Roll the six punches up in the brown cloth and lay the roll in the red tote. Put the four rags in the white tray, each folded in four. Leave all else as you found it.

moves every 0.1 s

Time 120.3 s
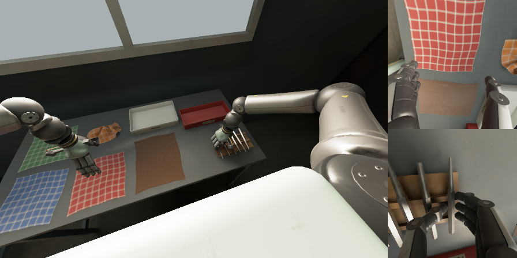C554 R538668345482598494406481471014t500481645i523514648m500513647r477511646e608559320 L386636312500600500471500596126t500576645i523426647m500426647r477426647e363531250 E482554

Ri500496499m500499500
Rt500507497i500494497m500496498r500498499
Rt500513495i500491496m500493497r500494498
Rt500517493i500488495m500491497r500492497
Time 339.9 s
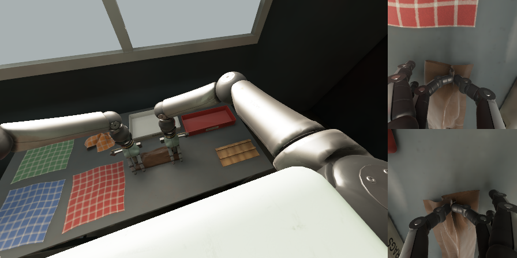C554 R472670338503600491530490405000t500489642i523577645m500506642r477578645e533559335 L423670324503599490470510595000t500510642i523422645m500494642r477422645e386554283 E482554

L501500499500500500500
hold
L501499499
Rt500525485m500466476 L500499500499500500500t500475485m500535475
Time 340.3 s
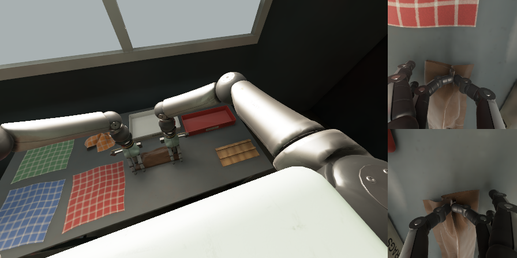C554 R472670338503599490530490405000t500489642i523577645m500506642r477578645e533559335 L423671324503599490471510595000t500510642i523422645m500494642r477422645e386554283 E482554

R501501502497500498500t500511494i500507497m500481489r500506497 L500501501496500499500t500489494i500494497m500520489r500493497
R500502503493500498500t500481503i500517491m500516504r500514492 L500502503494500498500t500519503i500484491m500484504r500486493
R499501502t500459503i500519489m500544505r500523485 L501501503495500498500t500541503i500480488m500456505r500482489
Rt500454502i500516490m500551504 Lt500546502i500483489m500449503
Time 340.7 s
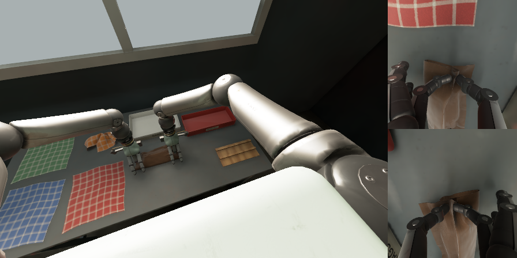C554 R472670339505599484529483406018t500482643i523591638m500517645r477590639e530560334 L423671325506598483471517594019t500519643i523409638m500483646r477411639e389555285 E482554

R501500499500500499500t500452499i500511492m500537501r500512491 Lt500544500i500488491m500462501r500487491
R501502500500500500500t500459495i500507494m500516498r500505495 L500501499t500538496m500484498r500492494
Rt500466494m500504499 L499503501t500531495r500494496
Rt500476495 Lt500523495r500497498
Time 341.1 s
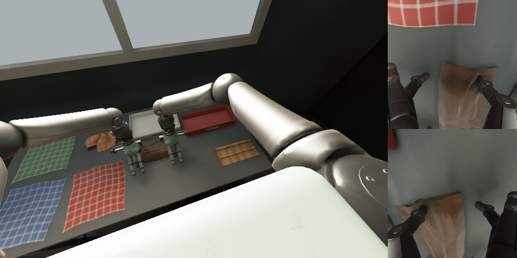C554 R471669340504599485530484406098t500438642i523602630m500553647r477601630e530560335 L423670326506599484471517594095t500559643i523398629m500447647r477399630e389555286 E482554

Rt500486497
Rt500495499r500500501 Lt500507498
Rt500502501 Lt500501500
Rt500506502r500500501 Lt500497502
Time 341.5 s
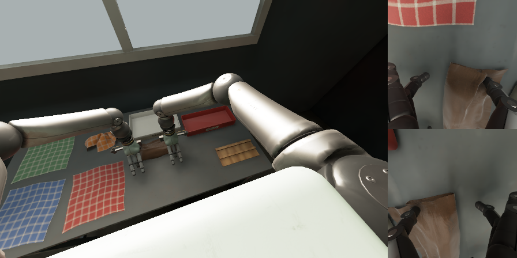C554 R471669340504599485530485406109t500427640i523603629m500553647r477603629e530560335 L423670326505599485471516594106t500570641i523397629m500447646r477397629e389555286 E482554

Rt500510503 L500502499t500494503
Rt500513504 Lt500491504
Rt500515504r500501499 Lt500489504
Rt500516504 Lt500487503
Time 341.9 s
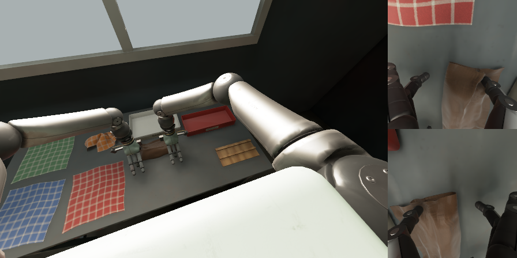C554 R471669340504599486530485406103t500432642i523603629m500553647r477602630e530560335 L423670326505599485471516594103t500567642i523397629m500447646r477397629e389554286 E482554

Rt500516504 Lt500487503
Rt500515503 Lt500487502
Rt500514502 Lt500488502
Rt500512501 Lt500488502
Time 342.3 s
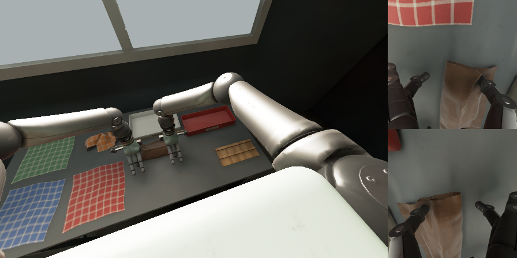C554 R471669341503599486530486406090t500445645i523603629m500553647r477602630e530559335 L423670327505599486471515594093t500557645i523397629m500447646r477397629e388554286 E482554

hold
Lt500492501
Rt500504500
Rt500502500
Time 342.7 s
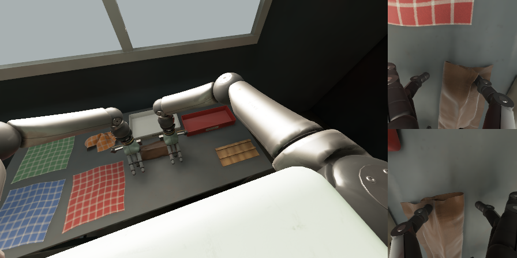C554 R471669340504599486530486406085t500451645i523603629m500553647r477602630e530559335 L423670327505599486471515594087t500551645i523397629m500447646r477397629e388554286 E482554

Rt500501500 Lt500496500
Rt500499501 Lt500498500
Rt500499501
Rt500498501 Lt500500501
R501504498498500498500t500496501m500501500 L501504497498500500500t500502500m500499500
R501503498t500491501m500504500 L501502496499500500500t500507501m500495500
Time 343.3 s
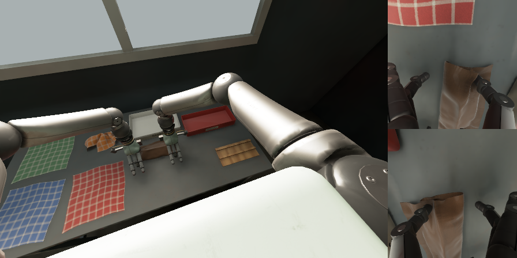C554 R471669340504599486529485406086t500450645i523603629m500553647r477602630e529560335 L423670327505599485471516594087t500551645i523397629m500447646r477397629e388554286 E482554

R502501497500500499500t500485500m500508500 L501500496500500501500t500512500m500492500
R502500497t500480499m500511500 L500499497501500501500t500517500m500489500
R502498498500500500500t500479498m500512500 L500497498501500501500t500520498m500489500
R502497499501500500500t500479496m500512500 L501495498501500501500t500521496m500488500
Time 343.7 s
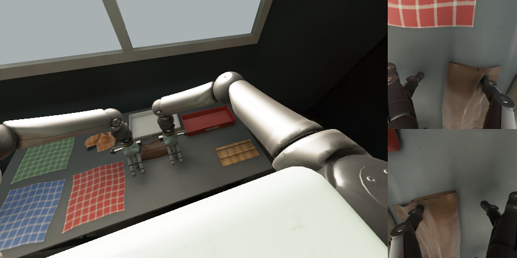C554 R472668339505599487529487405119t500429645i523603629m500566647r477602630e531559334 L423669325503599488471513595118t500570645i523397629m500434647r477397629e387554284 E482554

R502496500502500501500t500487497m500510500 L502495497502500501500t500514497m500490500
R501496501502500501500t500495499 L501497497503500501500t500504500
R501497502502500501500t500502501 L500498497503500501500m500498500
R500499503503500500500 L500499497t500497502
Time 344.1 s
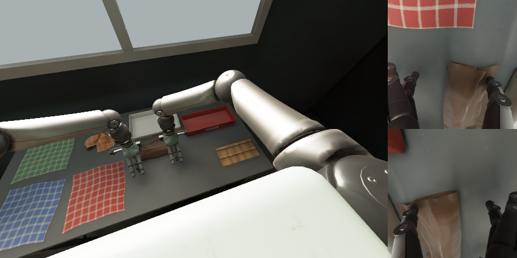C554 R472667341504599491529490405126t500422644i523603629m500574647r477602630e532558335 L423668324502600491470509595126t500577644i523397629m500426646r477397629e385553283 E482554

R501499504t500503501 L500500497502500500500
R501499503502500501500 L500500497502500501500
R501499503502500501500 L500499496502500501500
R501499503502500501500 L500499497502500501500
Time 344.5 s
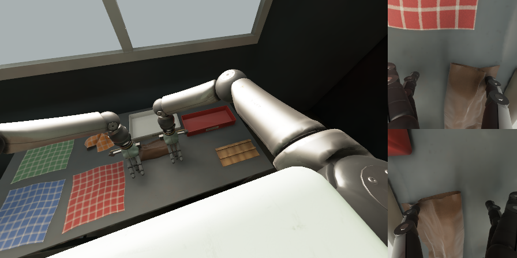C554 R472667342503600494529493405126t500424645i523603629m500574647r477602630e532557335 L422668323501600494470506595126t500576645i523397629m500426647r477397629e384552281 E482554

R501499503502500501500 L500500498502500501500
L500500498
hold
hold
hold
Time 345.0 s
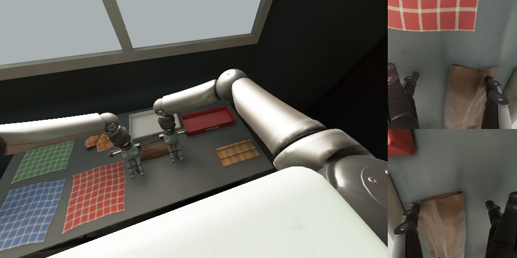C554 R472667343502600495530494405126t500424645i523603629m500574647r477602630e533557335 L422669323501600495470505595126t500576645i523397629m500426646r477397629e383552280 E482554

R503495493 L502494495500500499500
R505491486500500501500 L504489490
R507492482 L505491486
R508497480 L506496484
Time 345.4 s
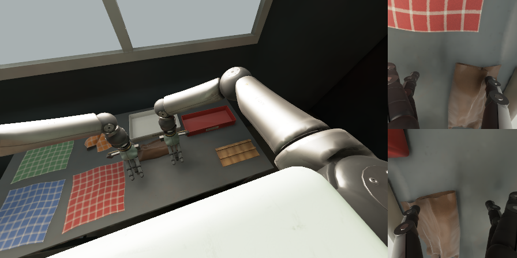C554 R473665338502600495530495405126t500424645i523603629m500574647r477602630e536556336 L423666320502600496470505595126t500576645i523397629m500426646r477397629e381551278 E482554

R507499479 L506498483
R507499478 L506499483
R508499479 L506500483
R508500480 L506500483
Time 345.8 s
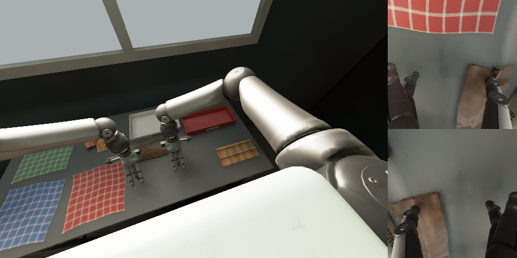C554 R476664330502600495530495405126t500424645i523603629m500574647r477602630e539557337 L425665313502600495470505595126t500576645i523397629m500426647r477397629e378551276 E482554

R507502483 L505501486
R505503487 L504503489
R503505492 L503505493
R503507494 L502506495
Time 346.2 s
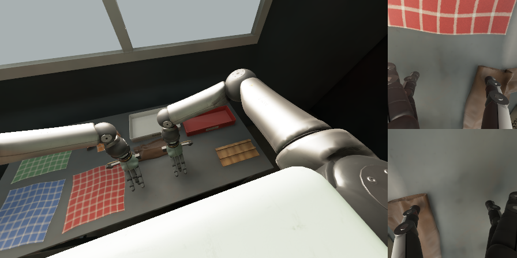C554 R477666324502600495530495405126t500424645i523603629m500574647r477602630e540558337 L426667308502600496470505595126t500576645i523397629m500426646r477397629e377553274 E482554

R503508495 L502507495
R502507496 L502507495
L502504497
hold
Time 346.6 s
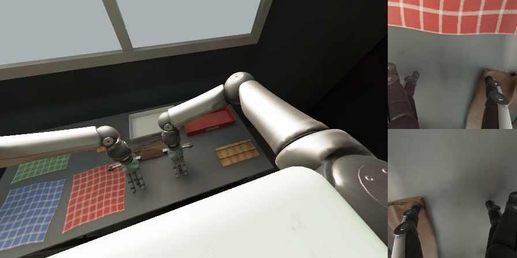C554 R478669323502600495530495405126t500424645i523603629m500574647r477602630e540560337 L427670307502600495470505595126t500576645i523397629m500426646r477397629e377554274 E482554

hold
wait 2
R501500499
R501501499 L501500499
R501501499 L501501499
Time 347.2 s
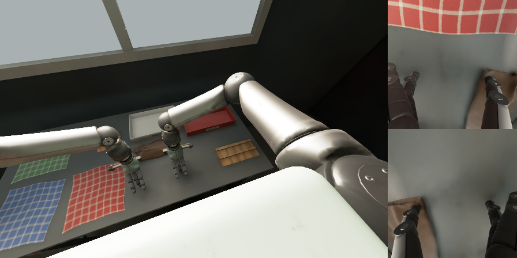C554 R478669323502600495530495405126t500424645i523603629m500574647r477602630e540560337 L427670307502600495470505595126t500576645i523397629m500426646r477397629e377555274 E482554

R501501499 L501502499
R501501499 L501502499
R501502499
R501502499 L501501499
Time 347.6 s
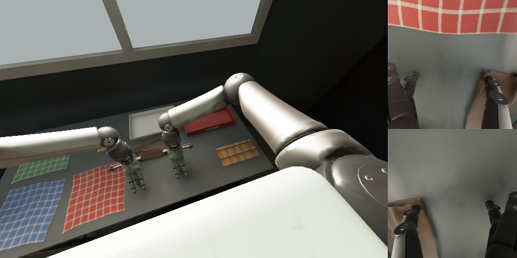C554 R478670323502600495530495405126t500424645i523603629m500574647r477602630e540561336 L427671307502600496470505595126t500576645i523397629m500426646r477397629e378555274 E482554

L501502499
R501501499 Lt500499500
Rt500500501
hold
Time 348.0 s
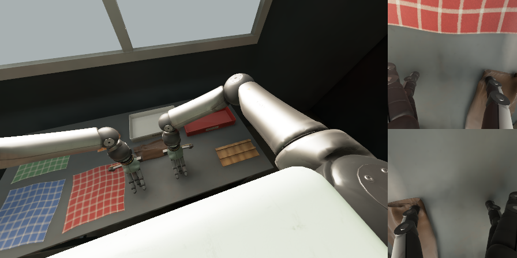C554 R478670323502600495530495405126t500423644i523603629m500574647r477602630e540561337 L427671307501600496470504595126t500577644i523397629m500426646r477397629e377555275 E482554

Rt500501501
Rt500502501 Lt500498501
hold
R502501497t500502501 L501501496
R504501493t500503501 L503501492
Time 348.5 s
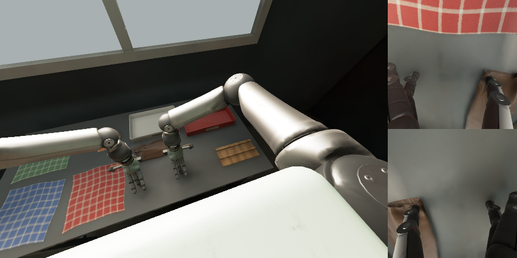C554 R478671322501600496530496405126t500423645i523603629m500574647r477602630e540561336 L427671306501600496470504595126t500577644i523397629m500426646r477397629e377555274 E482554

R505501489 L504501489t500497501
R505500488 L504501487
R505500487 L504501487t500496502
R505501488t500503501 L504500487
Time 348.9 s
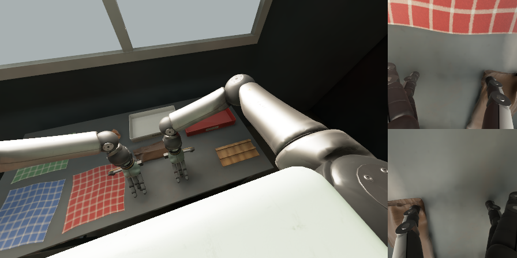C554 R479670318501600496530496405126t500424645i523603629m500574647r477602630e540562337 L428671302501600497470504595126t500577644i523397629m500426646r477397629e376556273 E482554

R504501489t500503501 L503501488
R504501489 L504501488t500495502
R505501488t500504501 L504500488
R505501488 L504500487
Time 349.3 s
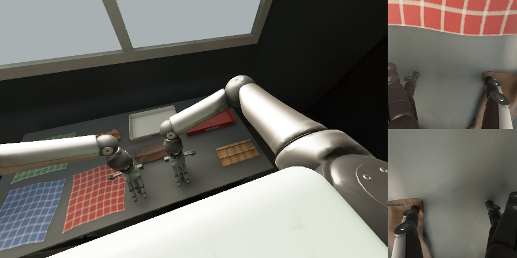C554 R481671313501600496530496405126t500423644i523603629m500574647r477602630e541563336 L430671297501600496471504595126t500576645i523397629m500426646r477397629e375557272 E482554

R505501489 L504501487
R506500488t500504502 L504501487t500496502
R506500488 L504501488
R505501488t500504502 L504501488t500495502
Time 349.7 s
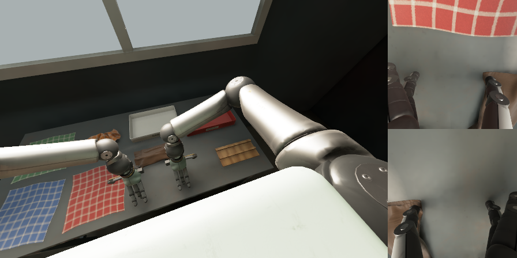C554 R482671309501600496530496405126t500424644i523603629m500574647r477602630e541564336 L431671293501600497471504596126t500577645i523397629m500426646r477397629e375557271 E482554

R505501488 L505501487
R506501488t500505502 L504501487
R505501488 L504501487t500494502
R505501488 L504501487
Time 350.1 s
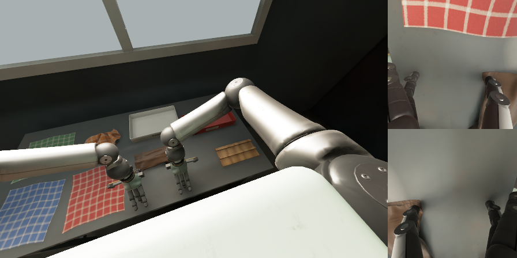C554 R483671304501600496530496405126t500424644i523603629m500574647r477602630e541565336 L433671288501600497471503596126t500576645i523397629m500426646r477397629e374558270 E482554

R505501490 L503501490
L502501494
Rt500506503
Lt500495502
hold
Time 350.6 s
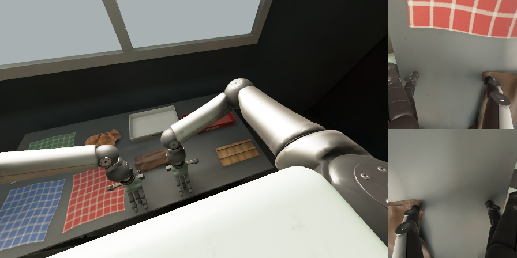C554 R484671303501600496530496405126t500424645i523603629m500574647r477602630e541565336 L433671287501600497471503596126t500575645i523397629m500426646r477397629e374559269 E482554

R501496499499501500500 L500495498
R501487500500501500500 L500486500
R498482507 L498481508500500500500t500497502
R495483517501500500500t500498499 L495483518t500502499
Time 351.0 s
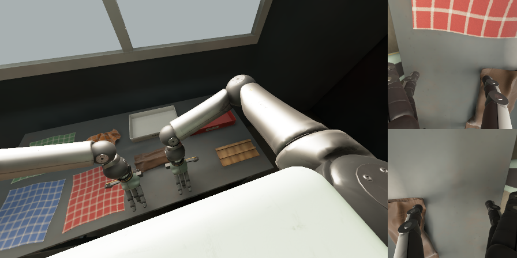C554 R484666304501600497529496404126t500429647i523603629m500574647r477602630e541563337 L433667288502600497471504596126t500571646i523397629m500426646r477397629e373556269 E482554

R493489525t500496498 L492489525501500501500t500504499
R492494530501500500500 L491494529t500504498
R491497532 L490496532501500500500
R491498530501500501500 L490497531501500500500e507495509
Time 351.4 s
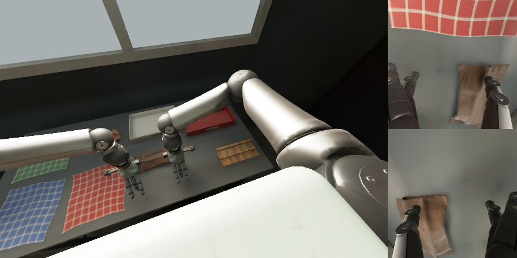C554 R480663318501600498529498404126t500425645i523603629m500574647r477602630e542559337 L428664302501600498471503596126t500575645i523397629m500426646r477397629e374553270 E482554

R491498530 L491497530e508494511
R492498531 L491497530501500501500
R492498531501500500500 L491497530502500501500
R491497531502500500500 L491497531
